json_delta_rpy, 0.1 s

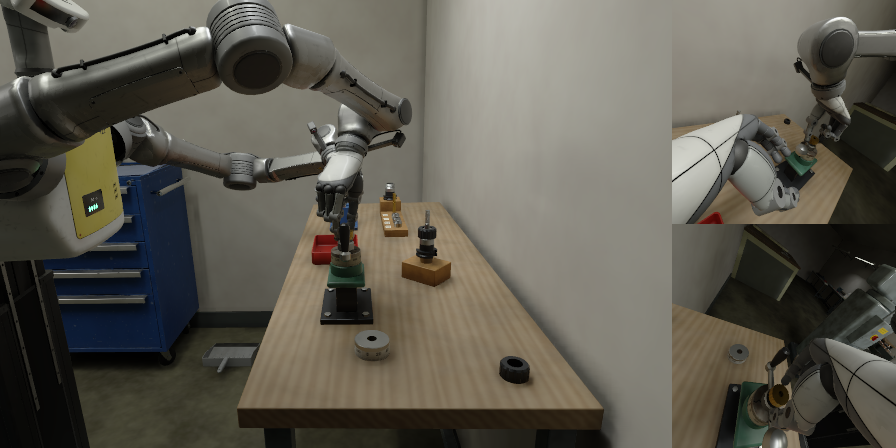R 603 -77 166, 0 0 -100, -57 -82 0, 22, tips 14 24 134, 16 78 135, 7 47 79, -11 44 71. L 592 108 191, -46 -68 -57, -82 57 0, 45, tips 14 -20 134, 25 -81 135, 6 -81 135, -11 -43 71. Camera 523 -889 413, 7 96 -28, 100 -9 -3

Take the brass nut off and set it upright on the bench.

{"right": {"rotation": {"roll": 0.1, "pitch": 0.4, "yaw": -11.5}}}
